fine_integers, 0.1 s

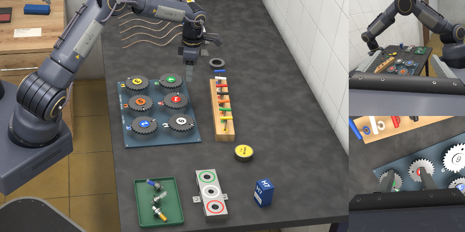R 585 -329 132, 0 0 -100, -85 -52 0, 56. L 398 78 366, -19 -98 -7, -94 20 -28, 110. Camera -715 -1305 1271, 60 48 -63, 64 -76 3
58485,-32869,13209,27405,-15346,-12,5637,39814,7785,36573,9382,-15383,12443,11000

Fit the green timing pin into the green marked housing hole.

57673,-38505,13027,27601,-14984,-26,2612,39812,7782,36573,9377,-15393,12447,11000
